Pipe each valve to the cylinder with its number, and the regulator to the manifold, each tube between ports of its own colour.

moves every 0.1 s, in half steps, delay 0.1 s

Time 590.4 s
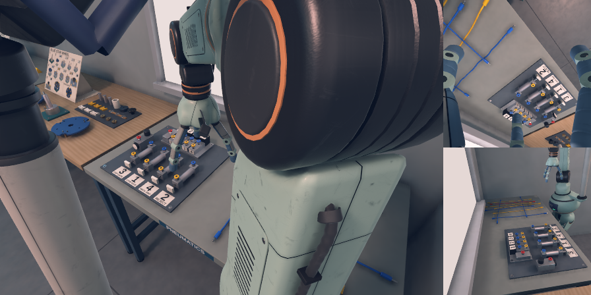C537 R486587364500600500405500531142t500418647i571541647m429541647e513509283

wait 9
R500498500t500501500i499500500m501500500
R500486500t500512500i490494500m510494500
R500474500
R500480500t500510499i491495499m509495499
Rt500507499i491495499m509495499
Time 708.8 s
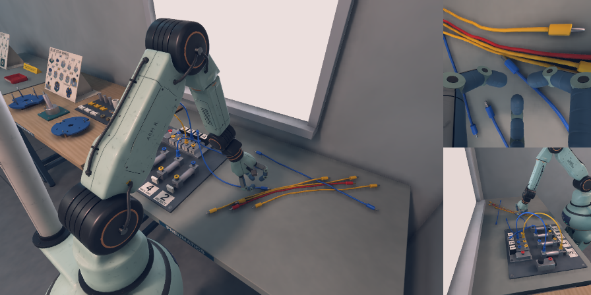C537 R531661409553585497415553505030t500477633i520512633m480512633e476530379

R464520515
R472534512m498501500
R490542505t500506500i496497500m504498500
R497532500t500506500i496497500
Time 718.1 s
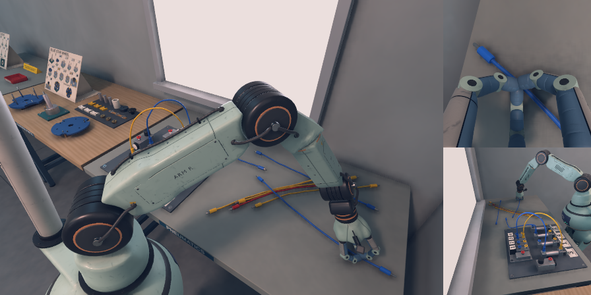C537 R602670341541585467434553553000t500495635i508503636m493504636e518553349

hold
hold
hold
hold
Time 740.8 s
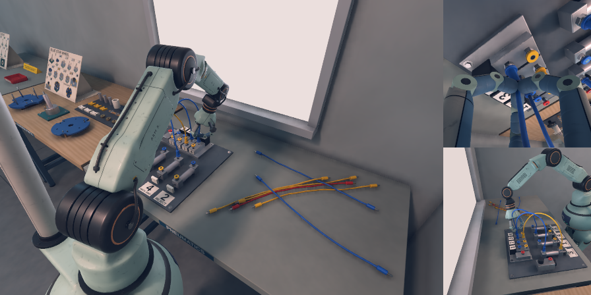C537 R471649472463593505408463511002t500492630i507505631m492505631e468547399

R527478495506508497500t500486502i513506501m489507501
R541474492504512498500t500488502i513506501m488507501
R542476487500518500500t500495501i507504501m493504501
R534484488494524503500m498501501
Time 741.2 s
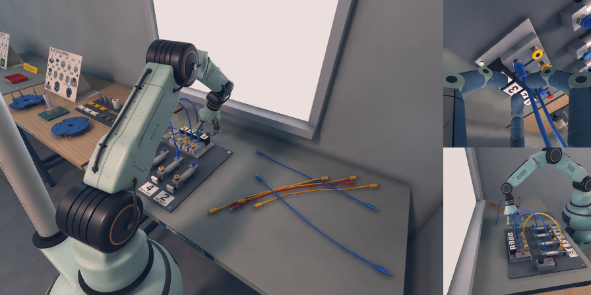C537 R477644471465593510408464517029t500477632i519511632m481511632e470543396

R524492489493530504500
R521496489492534506500
R521496487490536507500
R521496487489536506500
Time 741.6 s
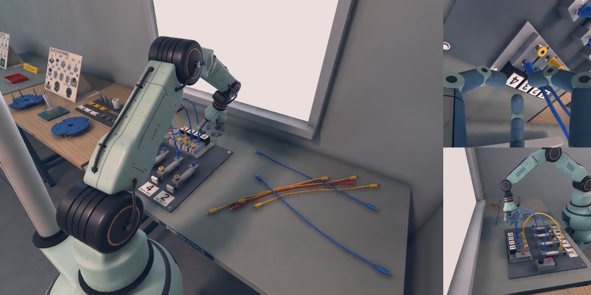C537 R483642468464593513416462540031t500477633i520512632m480512633e472541393

R519498488490536505500
R519500488489536506500
R519500485490534507500
R519502485490534507500
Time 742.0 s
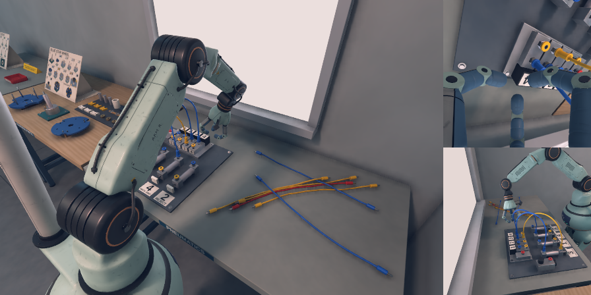C537 R487642466464592515432463564030t500477633i520512632m480512633e475540390

R519502485489536506500
R519502485487536507500
R518502484489534509500
R518504484489534509500
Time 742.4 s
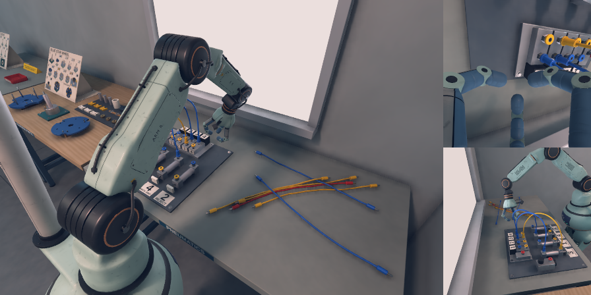C537 R491642462463591517454466582030t500477633i520512632m480512633e477539388

R519504485489534509500
R519506485487534507500
R518506484487536507500
R517504485489534509500
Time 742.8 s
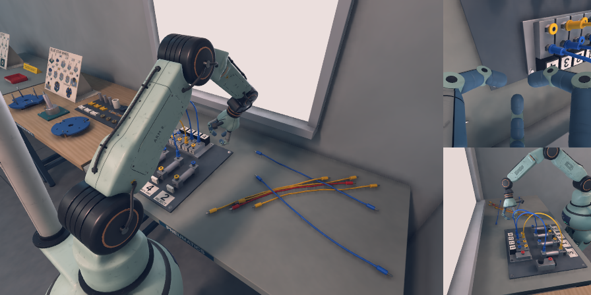C537 R495643459462590519480472594030t500477633i520512632m480512633e479539387

R517504485489534509500
R518506484489534509500
R518506484489534509500
R518506484487534507500
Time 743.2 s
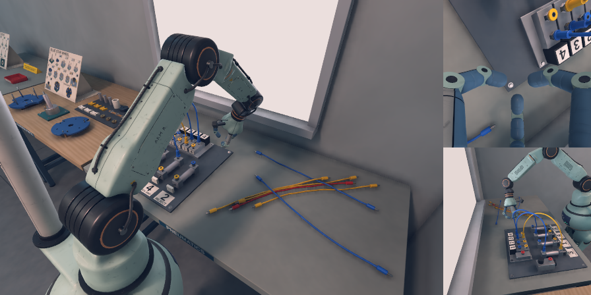C537 R499644456461590522507479598030t500477633i520512632m480512633e482538385

R517506485487534507500
R515506484489534509500
R516506483489534509500
R518506484489534509500
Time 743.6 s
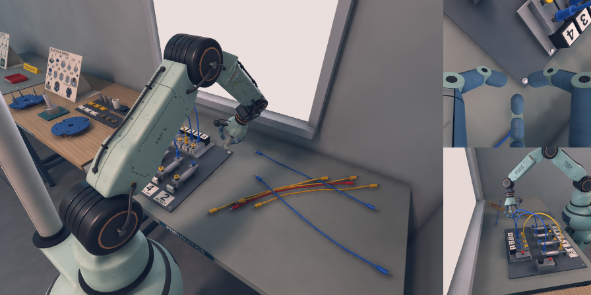C537 R503645452461589524533490594030t500477633i520512632m480512633e484538383

R517506485488534510500
R517506485488534510500
R517506485489534509500
R515506484490534510500
